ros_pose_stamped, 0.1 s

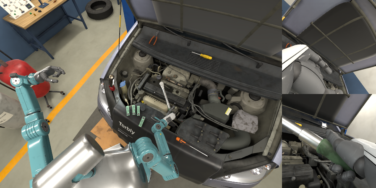R 261 -565 928, 47 -49 -74, -16 -87 47, 0, tips 66 98 75, 21 37 73, 5 33 62. L 531 37 1460, -73 -68 -1, -68 73 0, 25, tips 15 -19 124, 15 -74 125, 6 -43 74. Base. Camera -33 -241 2006, 46 -13 -88, -38 -92 -7
right_pose: {position: {x: 0.2613, y: -0.5647, z: 0.9283}, orientation: {x: 0.932, y: -0.014, z: 0.255, w: 0.257}}
right_gripper: {position: 0.0000}
right_thumb: {thumb_x: 0.0665, thumb_y: 0.0977, thumb_z: 0.0745}
right_index: {index_x: 0.0214, index_y: 0.0368, index_z: 0.0733}
right_middle: {middle_x: 0.0052, middle_y: 0.0331, middle_z: 0.0622}
left_pose: {position: {x: 0.5312, y: 0.0374, z: 1.4600}, orientation: {x: 0.259, y: -0.661, z: 0.258, w: 0.656}}
left_gripper: {position: 0.0248}
left_thumb: {thumb_x: 0.0154, thumb_y: -0.0191, thumb_z: 0.1241}
left_index: {index_x: 0.0150, index_y: -0.0743, index_z: 0.1251}
left_middle: {middle_x: 0.0061, middle_y: -0.0434, middle_z: 0.0739}
base: {forward: 0.0000, left: 0.0000, turn_left: 0.000}

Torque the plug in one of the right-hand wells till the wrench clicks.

right_pose: {position: {x: 0.2641, y: -0.5588, z: 0.9215}, orientation: {x: 0.936, y: -0.019, z: 0.231, w: 0.264}}
right_thumb: {thumb_x: 0.0641, thumb_y: 0.0957, thumb_z: 0.0796}
right_index: {index_x: 0.0216, index_y: 0.0372, index_z: 0.0662}
right_middle: {middle_x: 0.0053, middle_y: 0.0388, middle_z: 0.0549}
left_pose: {position: {x: 0.5321, y: 0.0390, z: 1.4594}, orientation: {x: 0.259, y: -0.660, z: 0.259, w: 0.656}}
left_gripper: {position: 0.0251}
left_thumb: {thumb_x: 0.0153, thumb_y: -0.0185, thumb_z: 0.1241}
left_index: {index_x: 0.0151, index_y: -0.0737, index_z: 0.1250}
left_middle: {middle_x: 0.0058, middle_y: -0.0438, middle_z: 0.0733}
